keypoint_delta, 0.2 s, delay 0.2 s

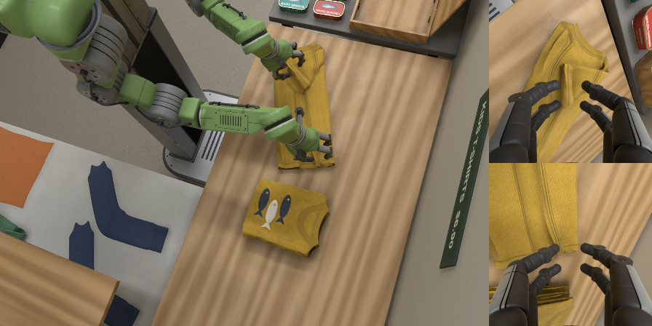R 17 1171 393, 37 93 0, 93 -37 1, 31, tips 19 -24 147, 18 23 147, -18 24 147, -18 -24 146. L -54 1165 681, 32 93 19, 80 -37 48, 32, tips 18 24 147, 18 -24 147, -18 -24 147, -18 24 147. Base. Camera 2052, -16 94 30, 99 17 0

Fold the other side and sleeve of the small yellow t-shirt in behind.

R500500500504499500496502500t500500500i500500500m500500500r500500500 L507499502495504499487503493t500500500i500500500m500500500r500500500 B500500500
